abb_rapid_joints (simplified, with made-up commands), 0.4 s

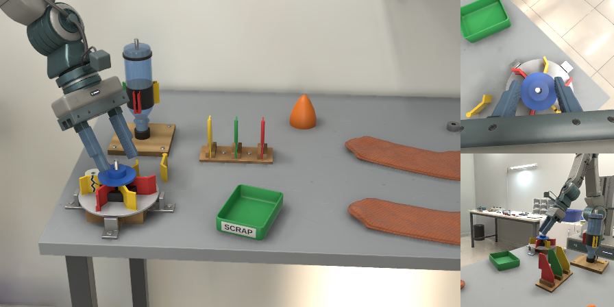R joints 36 11 35 134 -74 26 -80, 498 -95 97, 45 -34 -83, -60 -80 0, 48. Torso joints 375. Camera 751 -1093 678, -6 87 -49, 100 7 0
MoveAbsJ [35.9,10.6,35.4,133.6,-73.9,26.0,-80.1], v10, fine, tool0;
g_MoveTo 48.3;
Set_torso [375.0];

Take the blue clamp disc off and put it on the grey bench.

MoveAbsJ [34.5,12.4,34.2,134.5,-79.9,26.1,-73.9], v40, fine, tool0;
